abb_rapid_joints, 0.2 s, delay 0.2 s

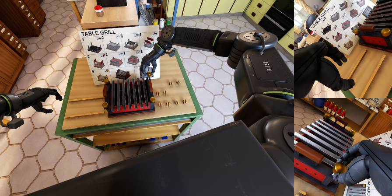R joints 81 44 -97 77 129 -62 -57, 524 -160 154, -24 8 -97, 19 98 3, 19, tips 13 21 104, 20 53 106, 6 53 105, -8 35 49, -18 34 44. L joints 101 86 -113 130 73 -38 14, 433 258 214, 9 -6 -99, -81 58 -10, 40, tips 13 -13 104, 20 -66 105, 5 -66 105, -9 -34 55, -18 -32 50. Torso joints 732. Base. Head -18 59. Camera 118 -20 626, 48 -16 -86, -31 -95 0
T_ROB_R: MoveAbsJ [81.4,44.3,-97.1,77.1,128.7,-62.0,-56.8], vmax, fine, tool0;
T_ROB_R: g_MoveTo 19.0;
T_ROB_R: Set_thumb [12.5,21.5,104.5];
T_ROB_R: Set_index [20.4,53.0,105.7];
T_ROB_R: Set_middle [5.6,53.2,105.1];
T_ROB_R: Set_ring [-8.3,35.0,48.5];
T_ROB_R: Set_little [-18.4,34.5,44.1];
T_ROB_L: MoveAbsJ [101.3,86.2,-112.7,130.2,73.1,-38.5,14.5], vmax, fine, tool0;
T_ROB_L: g_MoveTo 40.2;
T_ROB_L: Set_thumb [12.5,-13.2,104.1];
T_ROB_L: Set_index [20.0,-65.8,105.4];
T_ROB_L: Set_middle [4.9,-66.3,104.8];
T_ROB_L: Set_ring [-8.7,-33.7,55.2];
T_ROB_L: Set_little [-18.3,-32.4,50.5];
Set_torso [731.8];
Set_base [0.0,0.0,0.0];
Set_head [-17.9,59.3];

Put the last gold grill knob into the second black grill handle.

T_ROB_R: MoveAbsJ [81.4,45.1,-97.8,79.9,125.6,-58.8,-55.9], vmax, fine, tool0;
T_ROB_R: g_MoveTo 4.0;
T_ROB_R: Set_thumb [13.8,29.7,102.6];
T_ROB_R: Set_index [19.3,47.5,104.0];
T_ROB_R: Set_middle [5.5,50.9,104.3];
T_ROB_R: Set_ring [-8.4,35.1,48.9];
T_ROB_R: Set_little [-18.1,34.4,44.6];
T_ROB_L: g_MoveTo 40.0;
T_ROB_L: Set_thumb [12.4,-13.1,104.1];
T_ROB_L: Set_index [20.0,-65.6,105.4];
T_ROB_L: Set_middle [4.9,-66.2,104.8];
T_ROB_L: Set_little [-18.1,-32.9,50.1];
Set_base [-0.1,0.0,0.0];
